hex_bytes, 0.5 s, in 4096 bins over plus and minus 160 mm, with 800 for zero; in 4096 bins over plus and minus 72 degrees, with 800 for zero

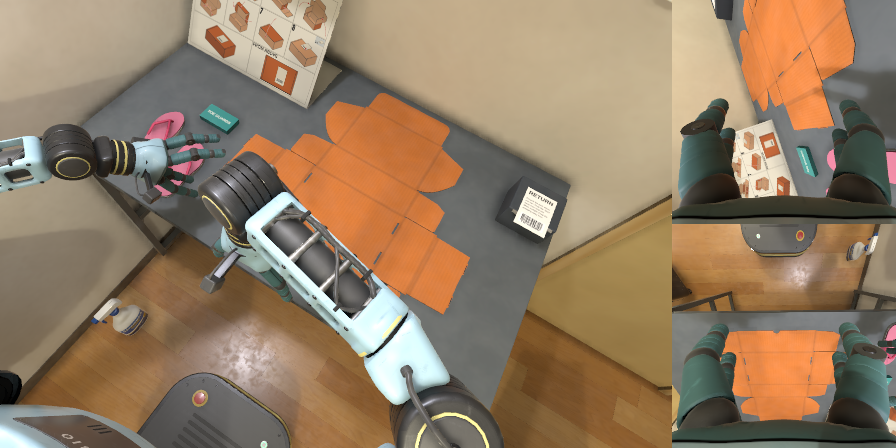R -62 569 200, 0 100 0, -85 0 52, 112, tips 19 -66 131, 19 66 131, -19 66 131, -19 -66 131. L -202 651 431, 76 57 32, -53 82 -22, 112, tips 19 66 131, 19 -66 131, -19 -66 131, -19 66 131. Base. Camera 1564, 9 90 44, 99 -11 0

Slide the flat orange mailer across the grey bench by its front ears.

57C335A2F6488017FE4968008FD7FE8007107FE8007107FE8008F17FF8A288F9B5708B1FAC948C8007018048008F48068008F580680070D806800800800
